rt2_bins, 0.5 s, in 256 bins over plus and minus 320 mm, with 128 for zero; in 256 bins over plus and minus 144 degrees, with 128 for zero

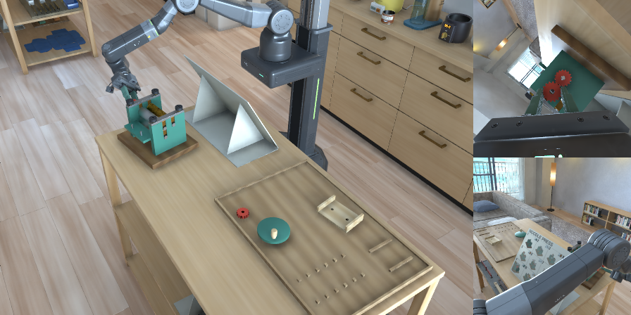R 779 66 128, 13 94 -30, -69 -13 -71, 35. Base. Camera 1235 1564 1073, -41 -66 -63, -85 52 0

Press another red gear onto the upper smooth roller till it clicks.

0 127 133 128 128 128 128 205 128 128 128
